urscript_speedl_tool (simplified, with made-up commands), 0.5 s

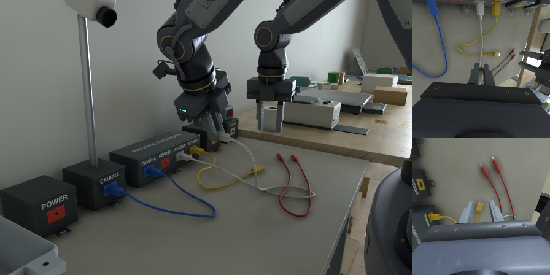R 168 209 820, 6 99 8, 90 -2 -44, 37. L 25 185 662, 28 85 44, 58 -52 63, 10. Base. Camera 322, 1 29 96, 100 -2 0

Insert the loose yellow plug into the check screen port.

right: speedl(in_tool([-0.105, -0.012, 0.075, -0.08, 0.19, 0.57]), a=5)
right: rq_move(170)
left: speedl(in_tool([-0.022, -0.074, -0.046, -0.22, 0.14, -0.40]), a=5)
left: rq_move(255)
set_base([0.000, 0.000, 0.000])
